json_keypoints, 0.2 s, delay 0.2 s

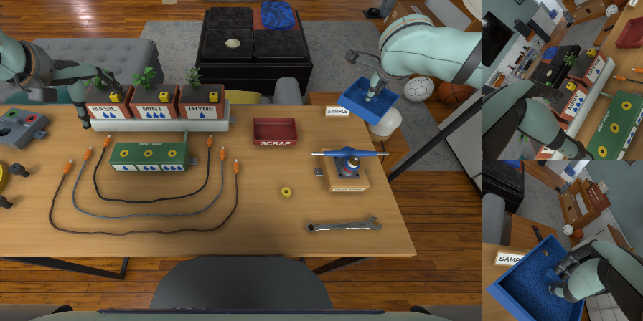R 549 -328 153, 0 2 -100, 75 -66 -1, 7, tips 13 29 104, 20 49 105, 5 48 105. L 432 272 229, 0 0 -100, -95 32 0, 81, tips 13 10 103, 20 -89 104, 5 -89 105. Base. Head 0 54. Camera 107 0 539, 54 0 -84, 0 -100 0
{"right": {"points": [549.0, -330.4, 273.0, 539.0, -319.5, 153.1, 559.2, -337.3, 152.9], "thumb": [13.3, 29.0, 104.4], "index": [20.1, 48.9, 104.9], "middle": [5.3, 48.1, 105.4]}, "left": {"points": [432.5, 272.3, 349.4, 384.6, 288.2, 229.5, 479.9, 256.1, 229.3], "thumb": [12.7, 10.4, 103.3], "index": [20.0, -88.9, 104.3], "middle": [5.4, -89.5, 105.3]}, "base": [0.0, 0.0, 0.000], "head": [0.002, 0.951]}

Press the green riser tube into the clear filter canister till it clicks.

{"right": {"points": [514.8, -310.6, 327.4, 505.4, -307.6, 207.4, 524.8, -312.7, 207.4], "thumb": [14.9, 45.8, 97.8], "index": [18.8, 41.9, 102.4], "middle": [4.7, 39.2, 101.3]}, "left": {"points": [432.3, 272.2, 349.5, 384.4, 288.1, 229.6, 479.8, 256.0, 229.4], "thumb": [12.7, 10.3, 103.3]}, "base": [0.0, -0.1, 0.000], "head": [-0.001, 0.949]}
